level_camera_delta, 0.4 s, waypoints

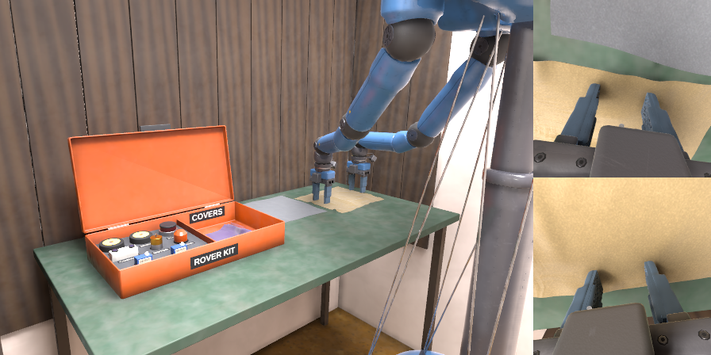R 414 468 1701, 0 100 0, -65 0 76, 50. L 230 469 1541, 0 100 -1, -65 0 76, 50. Base. Camera 492, 0 24 97, 100 -1 0

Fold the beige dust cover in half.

R502513502501500500500 L498512498501500500500 B500500500
